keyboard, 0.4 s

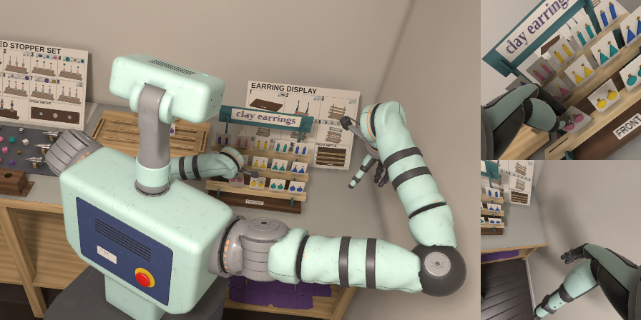R 368 667 732, -23 96 -13, 83 26 50, 81, tips 13 -10 103, 18 89 104, 3 90 105. L 98 974 1056, 14 98 16, -2 16 -99, 0, tips 12 -34 104, 18 -43 105, 3 -44 104. Base. Camera 1089, 7 65 76, 99 -11 0

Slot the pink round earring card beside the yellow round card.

L> d8 f6 w3 k2 q5 j8
